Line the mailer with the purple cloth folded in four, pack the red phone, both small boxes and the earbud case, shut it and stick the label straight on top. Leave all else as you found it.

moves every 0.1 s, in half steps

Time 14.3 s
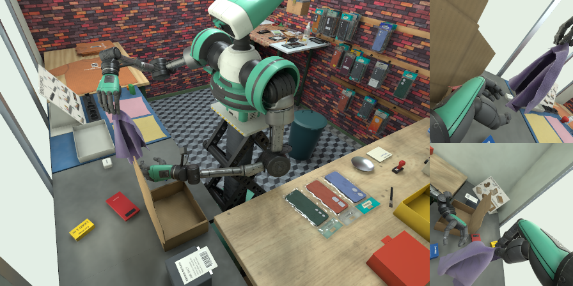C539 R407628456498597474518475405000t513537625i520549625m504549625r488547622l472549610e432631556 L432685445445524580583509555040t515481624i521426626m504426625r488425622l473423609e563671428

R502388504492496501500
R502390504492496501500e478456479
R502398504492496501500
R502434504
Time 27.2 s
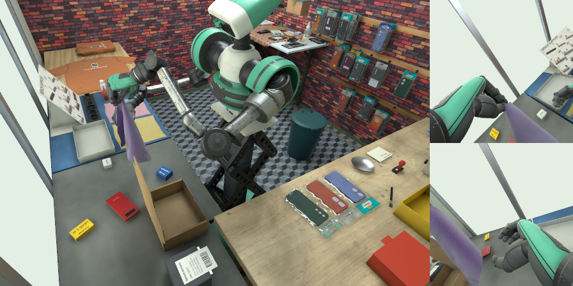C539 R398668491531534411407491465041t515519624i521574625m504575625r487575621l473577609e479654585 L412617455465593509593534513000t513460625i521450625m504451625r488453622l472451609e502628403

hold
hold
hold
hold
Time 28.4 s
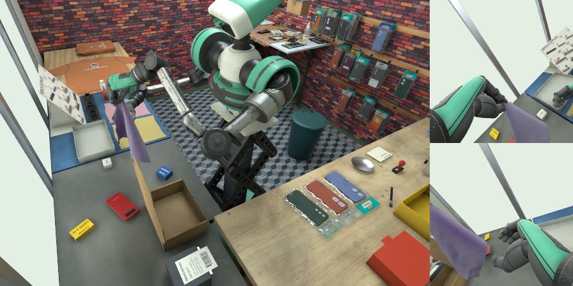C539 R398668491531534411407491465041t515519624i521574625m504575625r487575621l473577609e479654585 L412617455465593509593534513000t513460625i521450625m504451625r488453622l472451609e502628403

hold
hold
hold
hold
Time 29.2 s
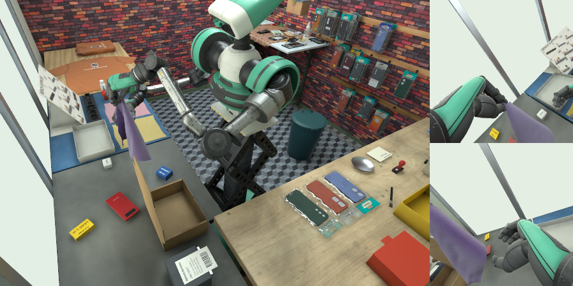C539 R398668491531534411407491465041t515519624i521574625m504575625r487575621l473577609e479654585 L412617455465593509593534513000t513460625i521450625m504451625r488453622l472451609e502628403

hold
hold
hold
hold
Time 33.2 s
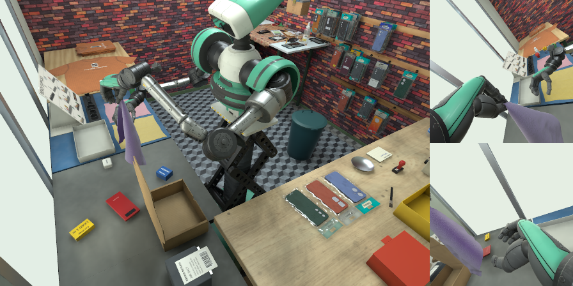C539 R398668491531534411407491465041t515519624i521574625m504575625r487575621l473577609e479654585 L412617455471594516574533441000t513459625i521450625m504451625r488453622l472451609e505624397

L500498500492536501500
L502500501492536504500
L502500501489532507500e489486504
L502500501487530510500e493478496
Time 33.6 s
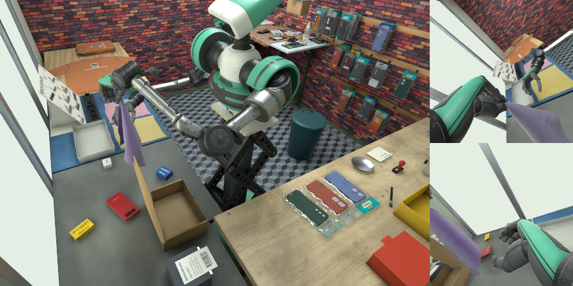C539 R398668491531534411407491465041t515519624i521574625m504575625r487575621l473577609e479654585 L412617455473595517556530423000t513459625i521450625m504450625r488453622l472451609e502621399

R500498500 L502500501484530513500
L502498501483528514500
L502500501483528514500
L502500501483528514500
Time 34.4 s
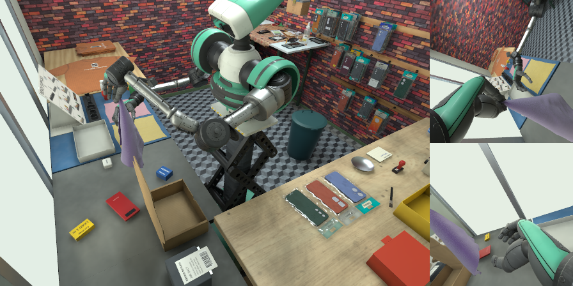C539 R398668491531534411407491465041t515519624i521574625m504575625r487575621l473577609e479654585 L412617455458591508514515402000t513459625i521450625m504450625r488453622l472451609e499617400

L503500500489528519500
L503500500492528519500
L503502500492528519500
L501502498490528521500
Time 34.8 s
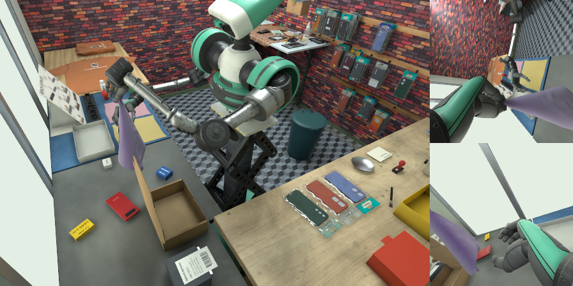C539 R398668491531534411407491465041t515519624i521574625m504575625r487575621l473577609e479654585 L412617455448585512492509401000t513459625i521450625m504450625r488453622l472451609e499618401

L501500498492528522500
L504500498492528522500
L504502498492528519500
L501502498492528519500
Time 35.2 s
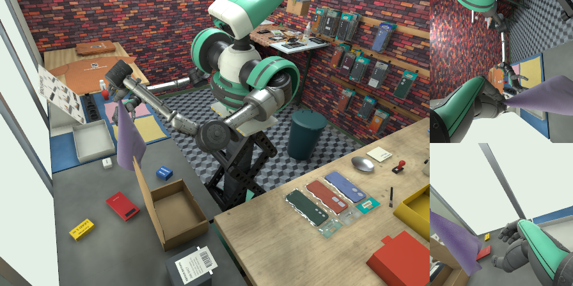C539 R398667491531534411407491465041t515519624i521574625m504575625r487575621l473577609e479654585 L412617455439577519470500404000t513459625i521450625m504450625r488453622l472451609e500619401

L501502498492526519500
L501500498494516513500
hold
hold
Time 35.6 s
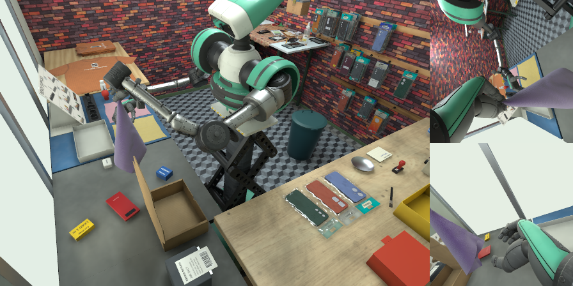C539 R398668491531534411407491465041t515519624i521574625m504575625r487575621l473577609e479654585 L412617455434571524459493409000t513459625i521450625m504450625r488453622l472451609e500620401

hold
hold
hold
hold
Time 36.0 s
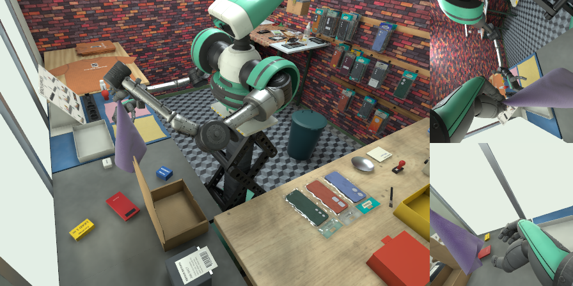C539 R398668491531534411407491465041t515519624i521574625m504575625r487575621l473577609e479654585 L412617455434572524459493409000t513459625i521450625m504450625r488453622l472451609e500620401

hold
hold
hold
hold
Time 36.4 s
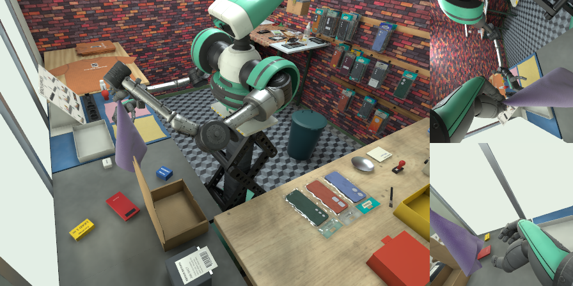C539 R398668491531534411407491465041t515519624i521574625m504575625r487575621l473577609e479654585 L412617455434572524459493409000t513459625i521450625m504450625r488453622l472451609e500620401

hold
hold
hold
hold
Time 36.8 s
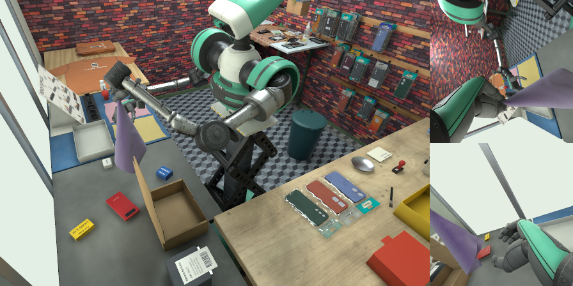C539 R398668491531534411407491465041t515519624i521574625m504575625r487575621l473577609e479654585 L412617455434572524459493409000t513459625i521450625m504450625r488453622l472451609e500620401

hold
hold
hold
hold
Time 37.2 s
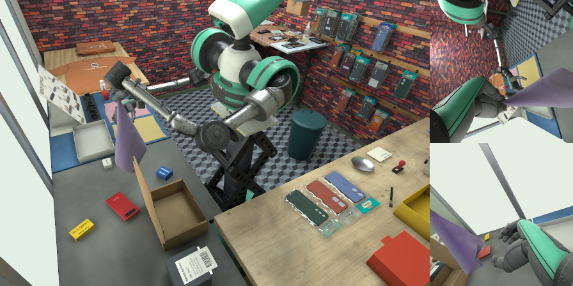C539 R398668491531534411407491465041t515519624i521574625m504575625r487575621l473577609e479654585 L412617455434572524459493409000t513459625i521450625m504450625r488453622l472451609e500620401

hold
hold
hold
hold
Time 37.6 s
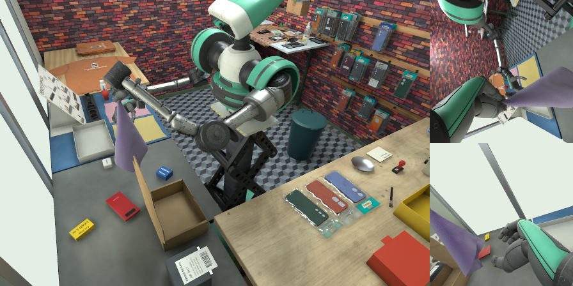C539 R398668491531534411407491465041t515519624i521574625m504575625r487575621l473577609e479654585 L412617455434572524459493409000t513459625i521450625m504450625r488453622l472451609e500620401

hold
hold
hold
hold
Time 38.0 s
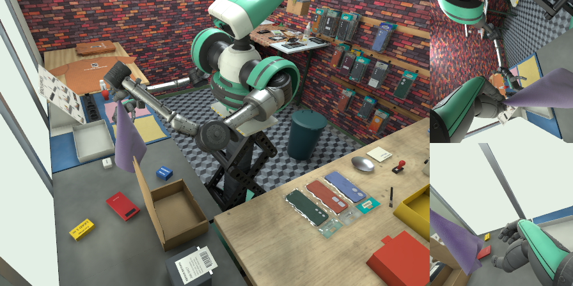C539 R398668491531534411407491465041t515519624i521574625m504575625r487575621l473577609e479654585 L412617455434572524459493409000t513459625i521450625m504450625r488453622l472451609e500620401

hold
hold
hold
R500500497500498500500t500501500m500499500
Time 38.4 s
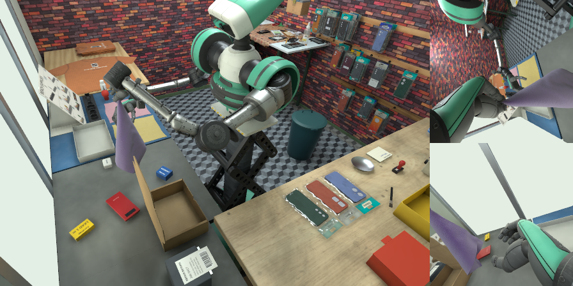C539 R398668491531534411407491465041t515519624i521574625m504575625r487575621l473577609e479654585 L412617455434572524459493409000t513459625i521450625m504450625r488453622l472451609e500620401

R495498481501486498500t500506500i500496500m500495500r500495500l500495500
R491496464504474498500
R485496456504468498500i500496500m500495500r500495500l500495500
R486498454504466498500i500499500m500499500
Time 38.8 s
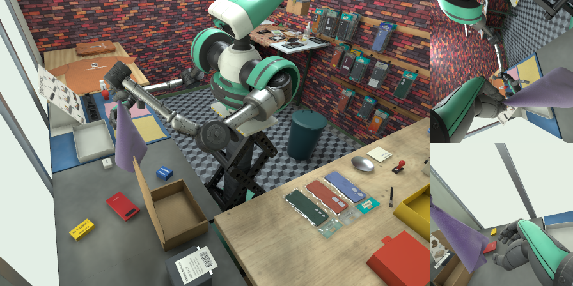C539 R397667484547535419415493448030t516524624i521570625m504569625r487570621l473572609e469654580 L412617455434572524459493409000t513459625i521450625m504450625r488453622l472451609e500620401

R486496454504466498500t500510498i500495499m500497499
R489496454506466500500t500502500i500499500m500499500
R489496454506466500500t500508498i500496499m500497499
R489496454504468498500t499496501i500501501m500500501
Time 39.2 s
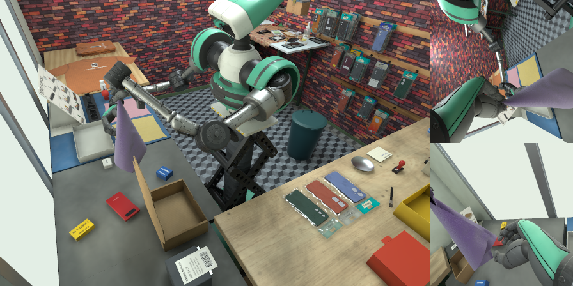C539 R395667475567536435431496428022t516530623i521567625m504567625r487569621l473571609e454652567 L412617455434572524459493409000t513459625i521450625m504450625r488453622l472451609e500620401

R487496453504468498500
R489496451503468500500m500501500
R489494451503466500500
R491494455506468500500
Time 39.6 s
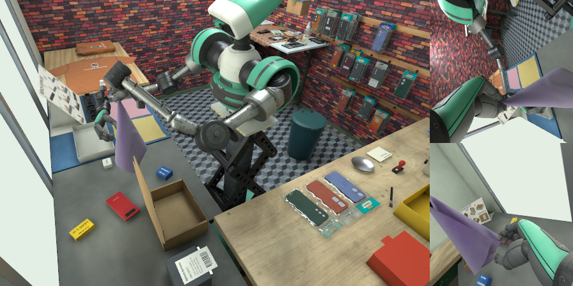C539 R393666465581537454451499413027t515526625i521568626m504568625r487569621l473571609e441647549 L412617455434572524459493409000t513459625i521450625m504450625r488453622l472451609e500620401

R493496471504480501500
hold
hold
hold
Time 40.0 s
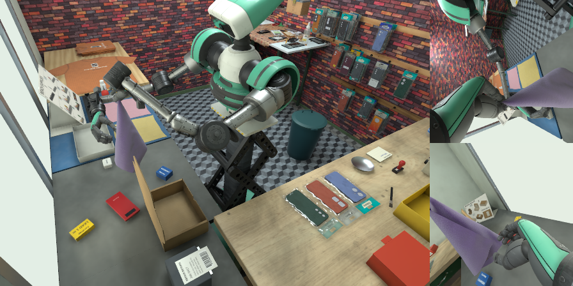C539 R393666463583538459456500410027t515526625i521569626m504568625r487569621l473571609e437643541 L412617455434572524459493409000t513459625i521450625m504450625r488453622l472451609e500620401

hold
hold
hold
hold
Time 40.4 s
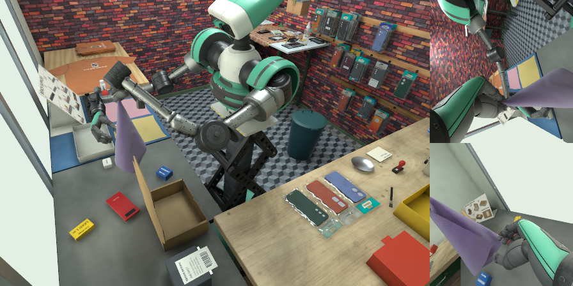C539 R393666463583538459456500410027t515526625i521569626m504568625r487569621l473571609e437643542 L412617455434572524459493409000t513459625i521450625m504450625r488453622l472451609e500620401

hold
hold
hold
hold
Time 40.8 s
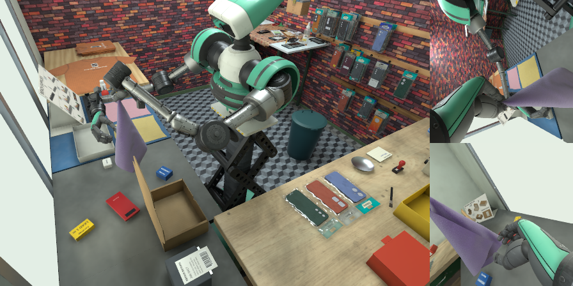C539 R393666463583538459456500410027t515526625i521569626m504568625r487569621l473571609e437643542 L412617455434572524459493409000t513459625i521450625m504450625r488453622l472451609e500620401

hold
hold
R514496480500498500500
R527494462500496500500
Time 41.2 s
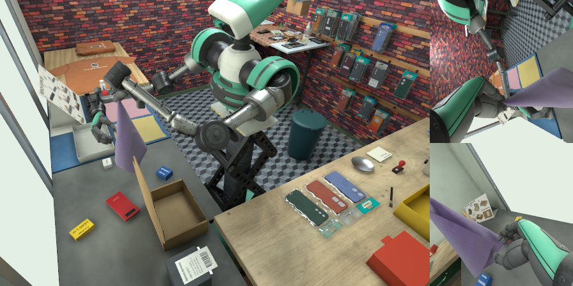C539 R394665461583538460457500410027t515526625i521568626m504568625r487569621l473571609e437643541 L412617455434572524459493409000t513459625i521450625m504450625r488453622l472451609e500620401

R532496456500492500500
R529498459500486500500
R525500464500480500500
R520500470500478500500
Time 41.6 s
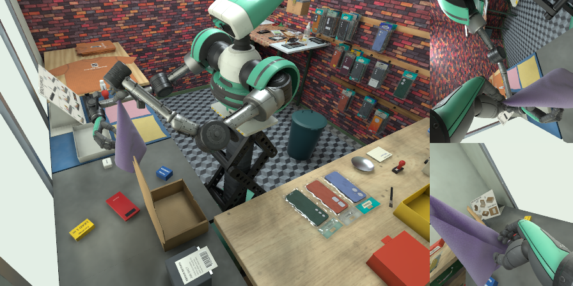C539 R400665453588538470467500406027t515526625i521568626m504568625r487569621l473571609e437642534 L412617455434572524459493409000t513459625i521450625m504450625r488453622l472451609e500620401

R513500482500484500500
hold
hold
hold
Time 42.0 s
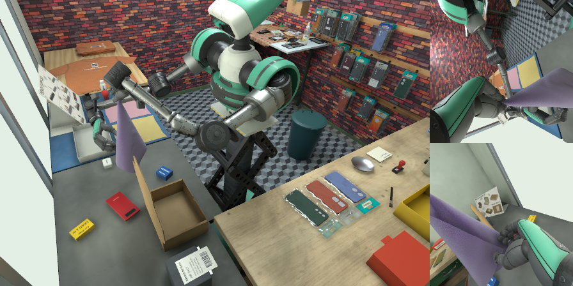C539 R401665451589537474472500404027t515526625i521568626m504568625r487569621l473571609e435639529 L412617455434572524459493409000t513459625i521450625m504450625r488453622l472451609e500620401

hold
R500498500
hold
hold
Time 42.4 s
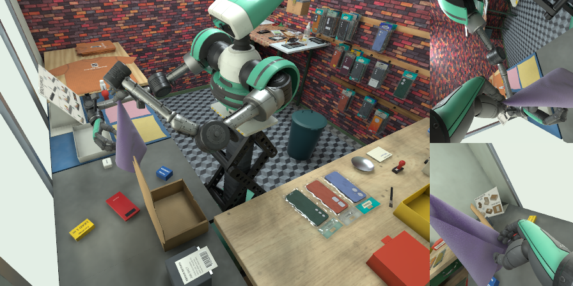C539 R401665451589538474472500404027t515526625i521568626m504568625r487569621l473571609e435639529 L412617455434572524459493409000t513459625i521450625m504450625r488453622l472451609e500620401

hold
hold
R509500505500488500500
R516500509500478500500
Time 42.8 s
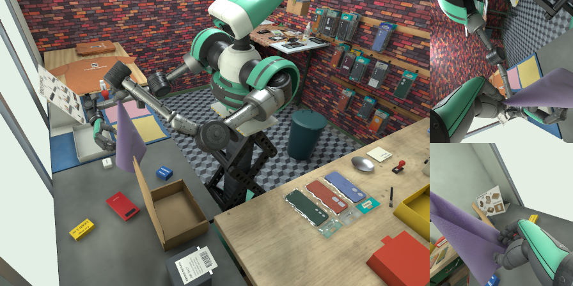C539 R402665452590537479477500403027t515526625i521568626m504568625r487569621l473571609e435639528 L412617455434572524459493409000t513459625i521450625m504450625r488453622l472451609e500620401

R515498504500482500500
hold
hold
hold
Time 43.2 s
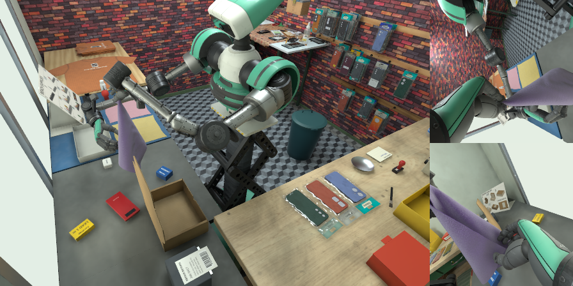C539 R404665453591538484482500402027t515526625i521568626m504568625r487569621l473571609e434636525 L412617455434572524459493409000t513459625i521450625m504450625r488453622l472451609e500620401

hold
hold
hold
hold
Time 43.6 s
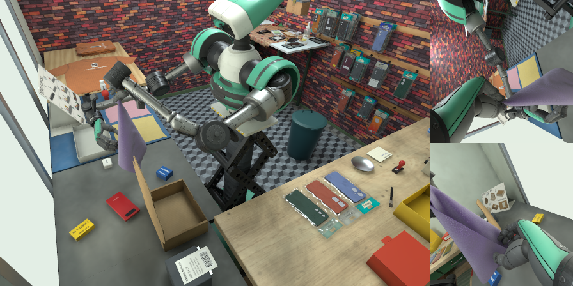C539 R404665453591538484482500402027t515526625i521568626m504568625r487569621l473571609e434636525 L412617455434572524459493409000t513459625i521450625m504450625r488453622l472451609e500620401

hold
hold
hold
hold
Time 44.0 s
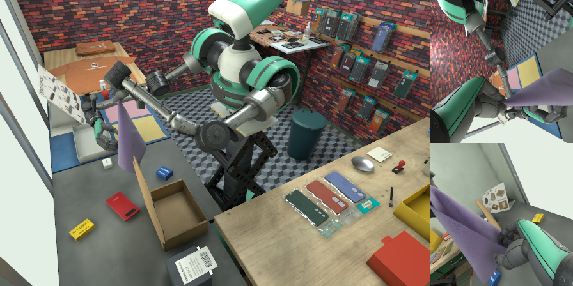C539 R404665453591538484482500402027t515526625i521568626m504568625r487569621l473571609e434636525 L412617455434572524459493409000t513459625i521450625m504450625r488453622l472451609e500620401

hold
hold
hold
hold
hold
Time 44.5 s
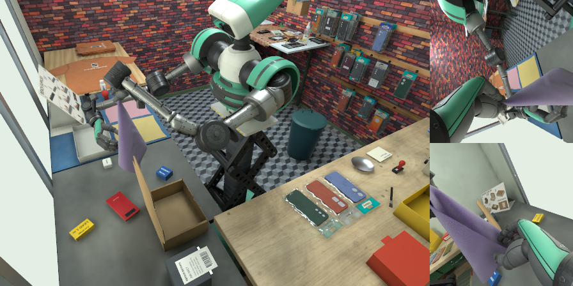C539 R404665453591538484482500402027t515526625i521568626m504568625r487569621l473571609e434636525 L412617455434572524459493409000t513459625i521450625m504450625r488453622l472451609e500620401

hold
hold
hold
R510502503
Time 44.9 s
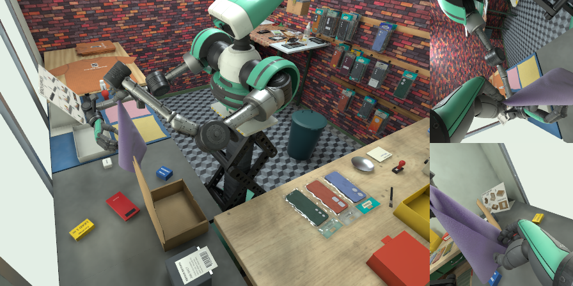C539 R404665453591538484482500402027t515526625i521568626m504568625r487569621l473571609e434636525 L412617455434572524459493409000t513459625i521450625m504450625r488453622l472451609e500620401

R516502506t500504500i500496500m500498501r500497500l500497500
R513502506t500506500i500494500m500496501r500495500l500495500
Ri500494500m500495500l500495500
Rt500505500i500494500m500494500r500495500l500495500
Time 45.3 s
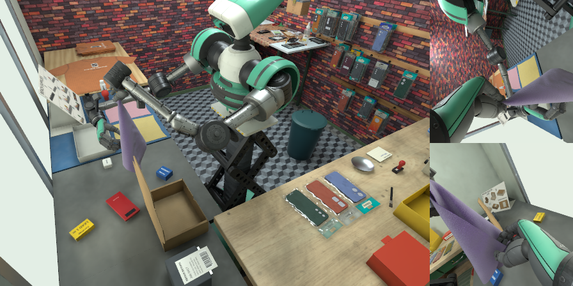C539 R406666454591538484482500402017t515531625i521563626m504564626r487565621l472566609e436640528 L412617455434572524459493409000t513459625i521450625m504450625r488453622l472451609e500620401

Rt500505500i500494500m500494500r500495500l500495500
Rt500505500i500494500m500495500r500495500l500495500
Rt500505500i500493500m500494500r500495500l500495500
Rt500505500i500493500m500494500r500495500l500495500
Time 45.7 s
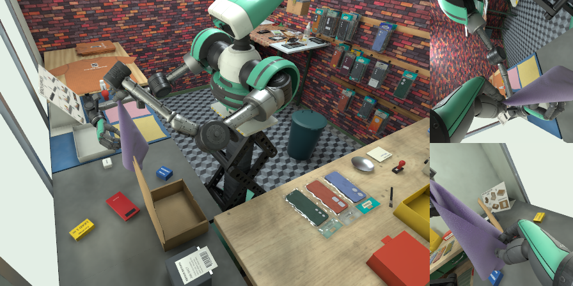C539 R406666454591538484482500402004t515537625i521555626m504557626r487558622l472560609e436640528 L412617455434572524459493409000t513459625i521450625m504450625r488453622l472451609e500620401

Rt500505500i500493500m500494500r500495500l500495500
Rt500505499i500493498m500494499r500495500l500495500
Rt500507499i500494498m500494499r500495500l500495500
Rt500505500i500497499m500494500r500495500l500495500
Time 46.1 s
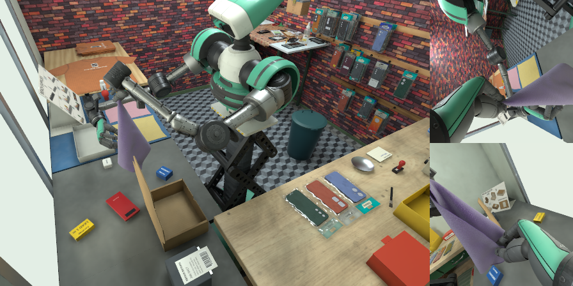C539 R406666454591538484482500402000t514538626i522550625m504551626r487552622l472554609e436640528 L412617455434572524459493409000t513459625i521450625m504450625r488453622l472451609e500620401

Rt501510497i499495498m500498499r500494500l501494500
Rt503521493i498489496m500495497
Rt504530487i498484493m500493495
Rt505532487i498484493m501492496
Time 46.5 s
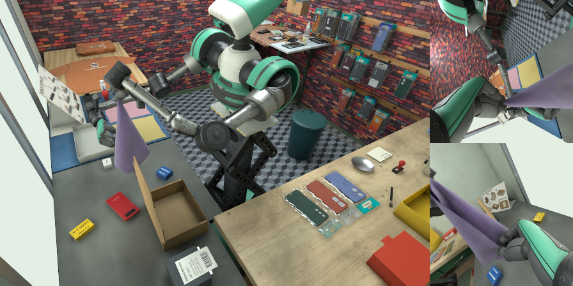C539 R406666454591538484482500402000t513539625i520549625m503550626r487547622l473549609e436639528 L412617455434572524459493409000t513459625i521450625m504450625r488453622l472451609e500620401

Rt505531487
hold
Rt505529487
hold
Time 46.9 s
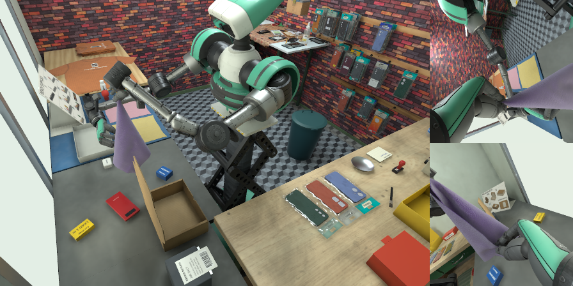C539 R406666454591538484482500402000t513541625i522548625m505551626r487547622l473549609e436640528 L412617455434572524459493409000t513459625i521450625m504450625r488453622l472451609e500620401

hold
hold
hold
hold
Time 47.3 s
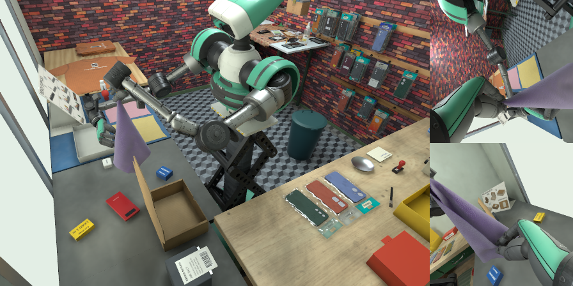C539 R406666454591538484482500402000t513541625i522548625m505551626r487547622l473549609e436639528 L412617455434572524459493409000t513459625i521450625m504450625r488453622l472451609e500620401

hold
hold
R486496507499510507500 L506500502502488491500
R474494515497520516500e503514555 L513502503504474483500e512498486
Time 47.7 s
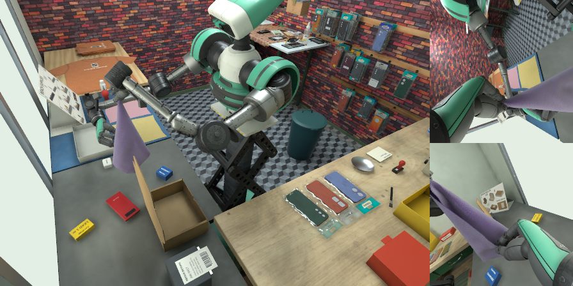C539 R404665454589541479478499403000t513541625i522548625m505551626r487547622l473549609e436640530 L413618455436574521464496407000t513459625i521450625m504450625r488453622l472451609e500620401

R468492523498526521500 L516502503504468480500
R471490522498526521500 L515500504505468481500
R474490525498524521500 L512502502505470481500
R477488525499524520500 L508506496507470480500
